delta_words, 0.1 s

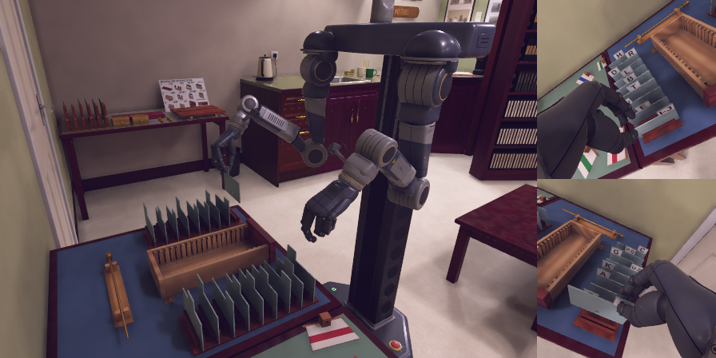R -138 419 1071, 12 94 -31, -87 -6 -50, 0, tips 15 41 124, 24 54 125, 7 54 125, -10 43 56, -22 42 51. L 118 428 682, -7 99 8, 86 2 50, 14, tips 15 -32 125, 24 -61 125, 7 -62 125, -10 -40 66, -22 -39 60. Base. Camera 600, 0 39 92, 100 -1 0

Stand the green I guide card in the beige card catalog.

R left 3 up 30 near 29 tipaway 0t502514494i498493497m499493497r500499500l501499501 L left 27 down 15 away 24 tipaway 6 tipleft 5 close 1t500500500i500500500m500500500r500500500l500500499 B500500500
